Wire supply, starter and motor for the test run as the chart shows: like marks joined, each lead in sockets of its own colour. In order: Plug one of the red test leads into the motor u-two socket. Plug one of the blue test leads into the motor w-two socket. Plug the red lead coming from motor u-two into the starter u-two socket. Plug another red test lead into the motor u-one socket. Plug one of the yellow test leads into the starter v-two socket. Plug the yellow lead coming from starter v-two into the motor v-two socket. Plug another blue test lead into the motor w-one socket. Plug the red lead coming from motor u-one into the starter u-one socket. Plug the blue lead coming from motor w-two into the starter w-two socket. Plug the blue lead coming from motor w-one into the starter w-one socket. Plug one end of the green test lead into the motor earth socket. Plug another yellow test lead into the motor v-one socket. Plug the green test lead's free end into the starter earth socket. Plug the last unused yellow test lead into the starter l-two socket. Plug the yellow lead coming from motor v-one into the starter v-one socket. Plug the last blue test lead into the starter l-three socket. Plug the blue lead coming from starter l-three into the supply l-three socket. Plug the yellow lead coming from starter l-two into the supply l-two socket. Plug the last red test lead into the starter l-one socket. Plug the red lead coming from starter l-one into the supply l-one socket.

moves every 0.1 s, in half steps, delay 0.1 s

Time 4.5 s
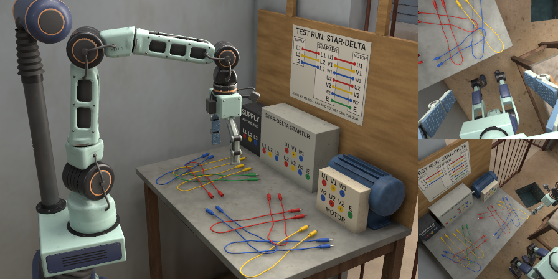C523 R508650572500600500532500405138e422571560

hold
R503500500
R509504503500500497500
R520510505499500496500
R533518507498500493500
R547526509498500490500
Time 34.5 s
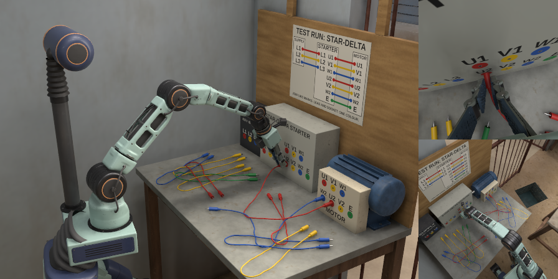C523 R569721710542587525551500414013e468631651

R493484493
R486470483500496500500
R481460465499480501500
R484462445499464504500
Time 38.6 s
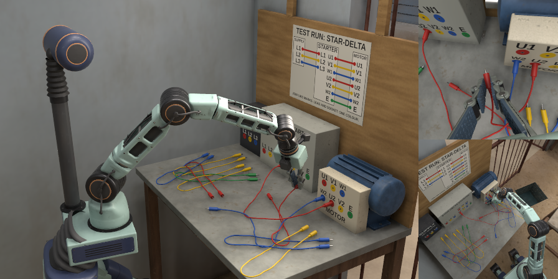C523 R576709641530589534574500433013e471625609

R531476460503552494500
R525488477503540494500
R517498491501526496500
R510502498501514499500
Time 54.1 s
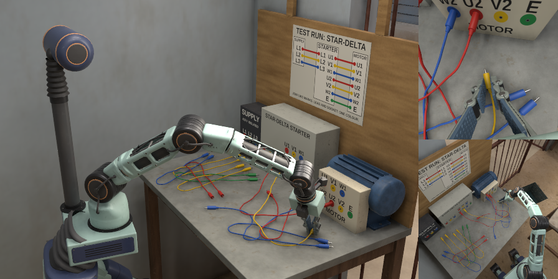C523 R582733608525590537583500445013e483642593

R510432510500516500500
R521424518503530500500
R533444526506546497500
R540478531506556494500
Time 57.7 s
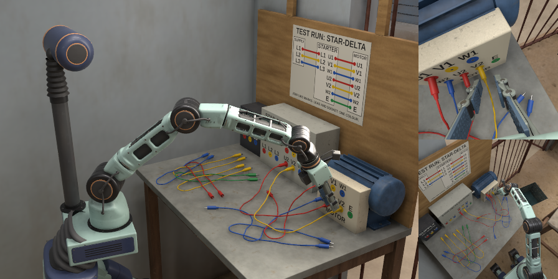C523 R595713611546588511524500403030e478632612

R465514441500564503500
R470526445500562500500
R475540454497558497500
R480546464496554496500
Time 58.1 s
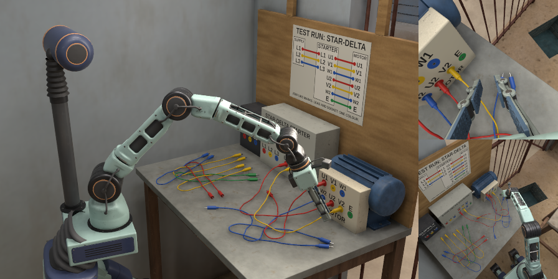C523 R588718599547588490478501402030e474628621

R487540479497542497500
R494530489497526497500
R497518497499512499500
hold
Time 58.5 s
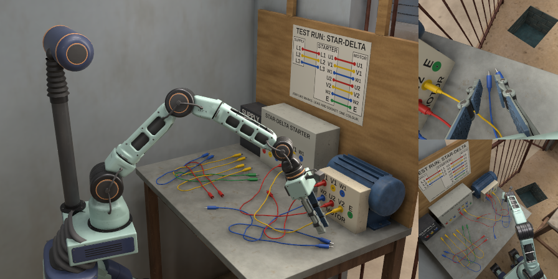C523 R586724596545587479458500409030e475630628

hold
R500500500499500501500
hold
hold
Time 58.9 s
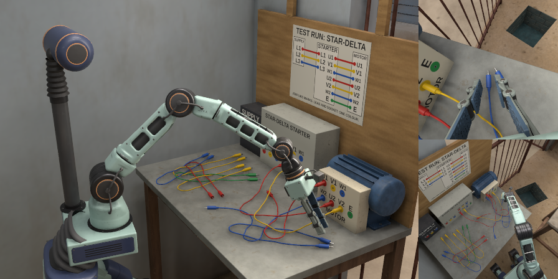C523 R586724597545587478457500410030e475630629

hold
hold
R500502500
hold
R500502500
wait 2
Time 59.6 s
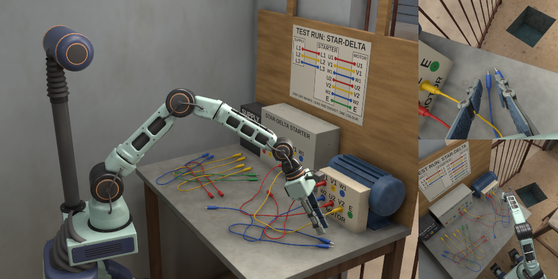C523 R586724596545587478457500410030e476631629

R501508504500512500496
R504514507500522500500
R506520511500524500500
R504522507500524500500
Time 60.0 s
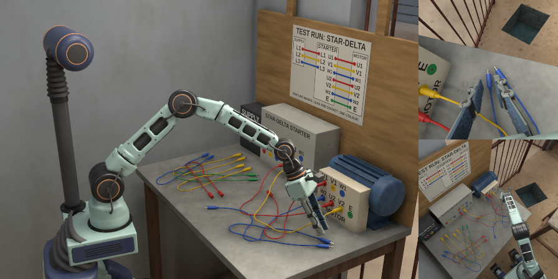C523 R587727598542587473446500416026e478634634

R501528504500516500500
R500530500
R497526497
R497518497500500500475
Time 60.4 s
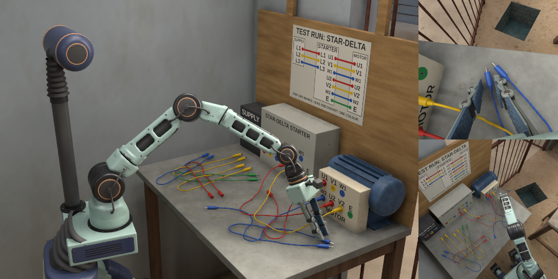C523 R587733598540587470440500420026e480638637

hold
R500502500
hold
hold
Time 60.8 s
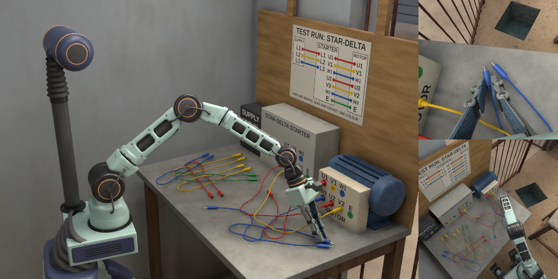C523 R587734598540587470440500420013e481638637

hold
R500498500
R500482500500498500500
R500460503501492501500
R496440510503472503500
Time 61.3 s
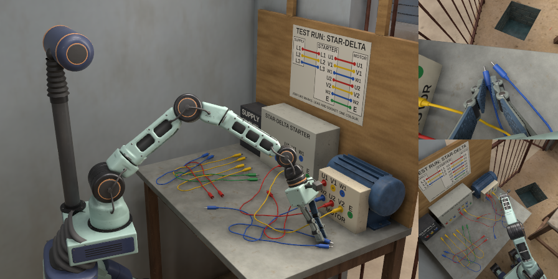C523 R587733598540587470440500420013e480638637

R492430517504450507500
R490428524504436507500
R493430533503428506500
R501438540501424501500
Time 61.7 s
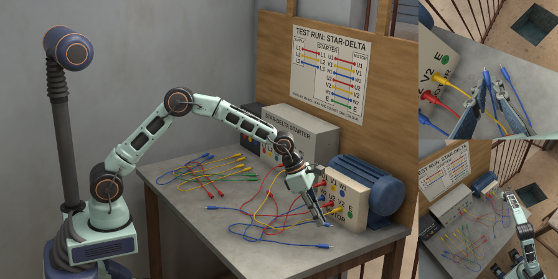C523 R585717602544589489476500403013e472626622

R509446542501424499500
R520460542503428494500
R527472541504436493500
R530490532504452493500
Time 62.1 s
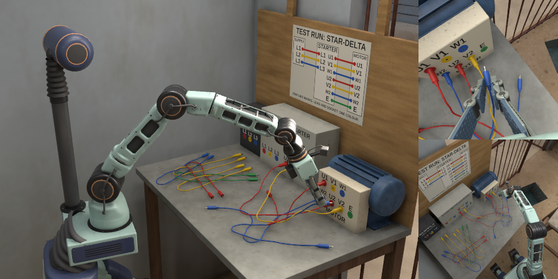C523 R588706611545588514530500405013e472627610

R526502522503468494500
R516504513503484497500
hold
R500498500501500499500
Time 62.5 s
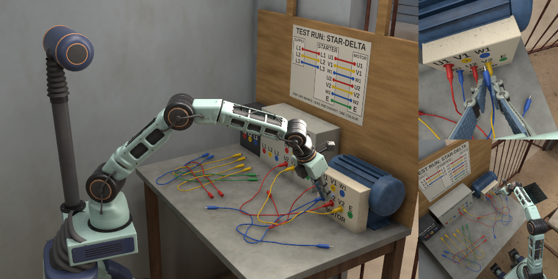C523 R592706616543587524549500413013e476630606

hold
hold
R517500503499500501500
R533500507
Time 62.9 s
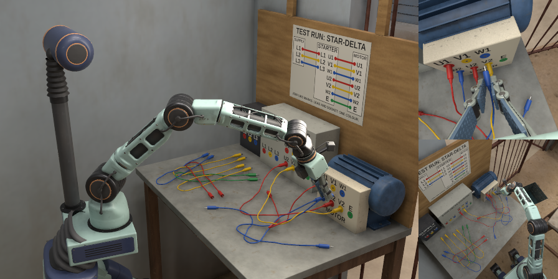C523 R592706616543587525549500413013e476630606

R531504508
R520502505
R514498505
R514500508
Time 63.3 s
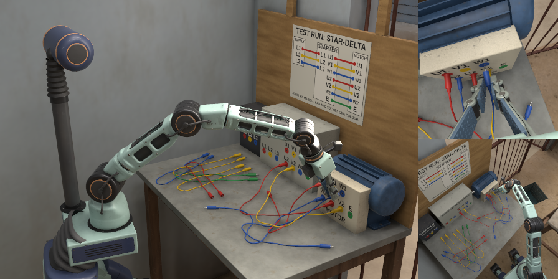C523 R598706617543587524549500413013e481636607

R517498511
R520498514501500496500
R519498515
R521496518503500494500
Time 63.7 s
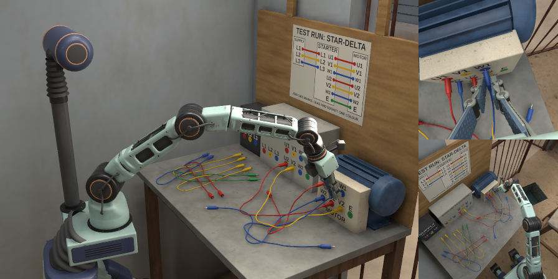C523 R600706618542587524549500413013e484639608

hold
hold
R506500506503500497500
R497502500501500499500
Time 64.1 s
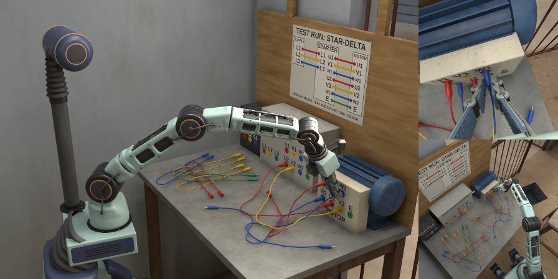C523 R601706619542587524549500413013e484640608

R496502499
hold
hold
R499502501500500503516
